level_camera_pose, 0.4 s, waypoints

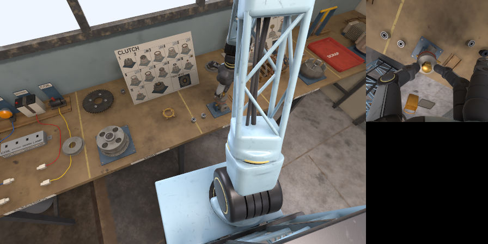R 204 697 614, 0 100 1, 60 -1 80, 33, tips 0 -29 176, 30 119 162, 0 27 178, -30 123 158. Camera 836, 0 85 53, 100 0 0
R551674404500600501560499580033t500500500i500500500m500500500r500500500

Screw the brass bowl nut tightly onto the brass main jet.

R551674404500600501485499599033t500501500i500506495m500501500r500501498
